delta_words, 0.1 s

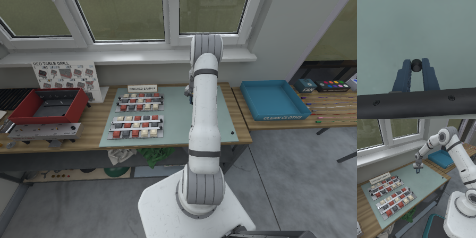R 99 719 705, 1 100 0, -87 1 50, 16. Base. Head -27 52. Camera 793, 0 79 62, 100 0 0

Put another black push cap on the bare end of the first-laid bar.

R left 57 up 6 near 15 cw 1 close 7 B500500500
